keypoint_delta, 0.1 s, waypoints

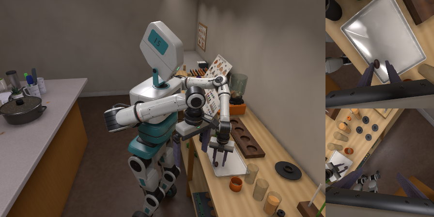R 100 571 588, 0 100 0, -83 0 -56, 128. L 314 901 866, 0 100 0, 93 0 -37, 43. Base. Camera 932, -1 51 86, 100 2 0

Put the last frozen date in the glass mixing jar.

R499500499502500502502502502 L503511500479499507521499490 B500500500
